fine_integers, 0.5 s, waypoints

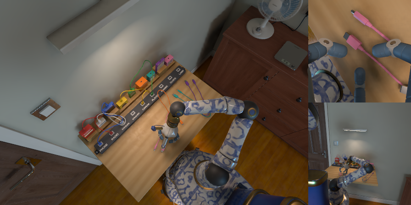R 351 48 32, -18 47 -86, 29 -81 -51, 40, tips 0 -28 132, 24 14 133, -24 14 133. Base. Camera 271 229 1052, 26 -29 -92, -73 -68 0
35071,4849,3221,-25791,-4470,1294,4011,0,-2791,13244,2443,1416,13275,-2401,1445,13291,0,0,0

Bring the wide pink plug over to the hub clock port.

34493,6560,1436,-24959,-4214,1465,2327,0,-2161,13242,1559,959,13280,-1541,889,13294,-22,-89,0
